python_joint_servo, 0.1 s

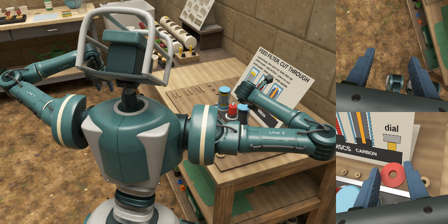R joints 115 90 -109 137 -135 87 82, 417 -427 202, 63 -45 -64, -59 -81 -1, 35. L joints 118 69 -95 126 -87 90 57, 406 271 235, 34 1 -94, 0 -100 0, 51. Torso joints 333. Base. Camera -613 -270 834, 81 20 -55, 22 -98 -4
right.servo_j([2.009, 1.573, -1.895, 2.393, -2.358, 1.523, 1.439])
right.gripper.move(0.035)
left.servo_j([2.053, 1.202, -1.658, 2.197, -1.511, 1.578, 0.994])
left.gripper.move(0.051)
torso.move(0.333)
base.move(0.000, 0.000, 0.000)

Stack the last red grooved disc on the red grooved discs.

right.servo_j([2.048, 1.246, -1.940, 2.333, -2.253, 1.681, 1.720])
right.gripper.move(0.029)
left.servo_j([2.054, 1.203, -1.657, 2.196, -1.509, 1.579, 0.993])
